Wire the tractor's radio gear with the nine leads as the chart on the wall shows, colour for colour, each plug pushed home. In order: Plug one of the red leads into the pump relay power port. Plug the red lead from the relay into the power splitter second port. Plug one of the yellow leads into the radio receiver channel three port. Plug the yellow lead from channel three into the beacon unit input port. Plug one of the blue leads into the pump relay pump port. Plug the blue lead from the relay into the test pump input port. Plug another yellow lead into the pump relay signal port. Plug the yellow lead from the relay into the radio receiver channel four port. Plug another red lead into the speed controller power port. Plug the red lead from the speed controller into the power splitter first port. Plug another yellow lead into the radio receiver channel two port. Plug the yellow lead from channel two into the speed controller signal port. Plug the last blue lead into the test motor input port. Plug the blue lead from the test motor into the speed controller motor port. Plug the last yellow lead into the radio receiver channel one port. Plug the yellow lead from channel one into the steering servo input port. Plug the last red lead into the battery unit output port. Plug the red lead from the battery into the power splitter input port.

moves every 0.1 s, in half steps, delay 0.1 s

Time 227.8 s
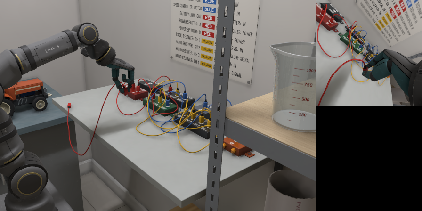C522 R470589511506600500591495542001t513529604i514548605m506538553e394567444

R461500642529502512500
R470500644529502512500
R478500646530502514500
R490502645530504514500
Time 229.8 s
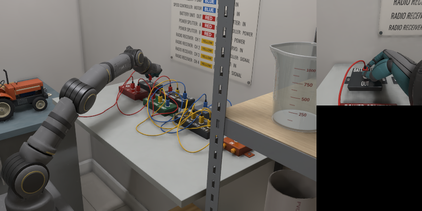C522 R490608596479571568596500530002t513528604i514548605m506538553e439587485

Rm500500501
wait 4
R501498497
hold
hold
R502498499
hold
hold
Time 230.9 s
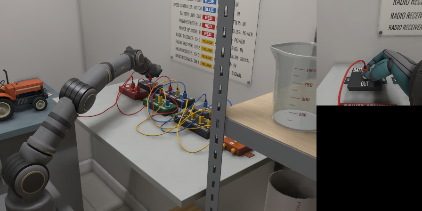C522 R491608595479571568596500530003t514528604i514548605m506538554e439587485

R500502500499500498500t501510497i501491497
R499504503499500496500t501512497i502489496
R499506503t501512496i502488495m500500499
R500506500
R502508499
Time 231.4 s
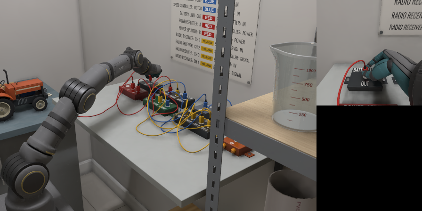C522 R491609596481571567596498530002t514529604i515548605m506538554e439587485

R502510499
R502508499
hold
Rt501515495i501486495
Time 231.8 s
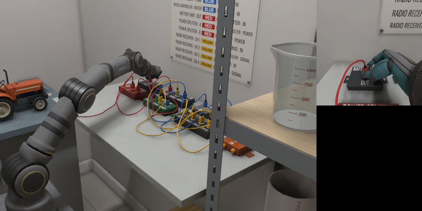C522 R491610596481571568595498530002t514528604i515548605m506538553e439587485

Rt501517494i502484493
Rt502520492i503481491
Rt502522491i504478490
R500502500t502524489i503476488
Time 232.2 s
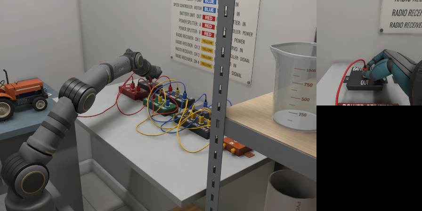C522 R491610596481571568596498530001t514529604i515548605m506538553e439587485

Rt502525488i504475487
R497506499t502525489i505475487
R497510499t502524489
R497516499
